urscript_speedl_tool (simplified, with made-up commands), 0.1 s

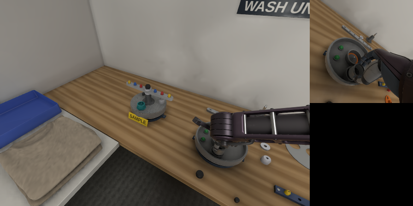R 237 436 295, 0 100 0, 78 0 62, 33, tips 13 16 104, 20 61 105, 6 62 105, -8 36 47, -18 35 43. Base. Camera 541, 0 63 78, 100 0 0

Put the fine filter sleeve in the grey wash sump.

speedl(in_tool([0.004, -0.005, 0.022, 0.00, 0.00, 0.00]), a=5)
rq_move(198)
set_thumb([0.000, 0.000, 0.000])
set_index([0.000, 0.000, 0.000])
set_middle([0.000, 0.000, 0.000])
set_ring([0.000, 0.000, 0.000])
set_little([0.000, 0.000, 0.000])
set_base([0.000, 0.000, 0.00])
